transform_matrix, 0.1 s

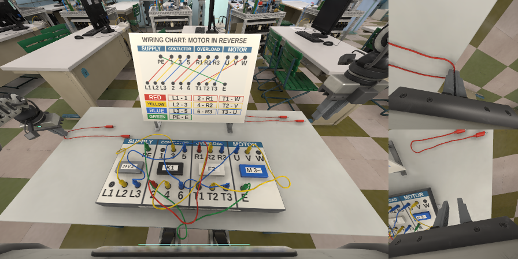R 412 -400 215, 0 0 -100, 0 -100 0, 21. L 497 621 14, 19 5 -98, -23 97 0, 2. Base. Head 0 50. Camera 117 0 496, 64 0 -77, 0 -100 0
right matrix: 1.000 0.002 -0.002 0.412 0.002 -1.000 -0.001 -0.400 -0.002 0.001 -1.000 0.215; gripper: 0.021
left matrix: -0.954 -0.227 0.194 0.497 -0.223 0.974 0.045 0.621 -0.199 0.000 -0.980 0.014; gripper: 0.002
base: 0.000 0.000 0.000
head: 0.000 0.873

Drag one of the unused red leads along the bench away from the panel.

left matrix: -0.954 -0.228 0.193 0.497 -0.223 0.974 0.045 0.621 -0.198 0.000 -0.980 0.015; gripper: 0.036
head: -0.003 0.872
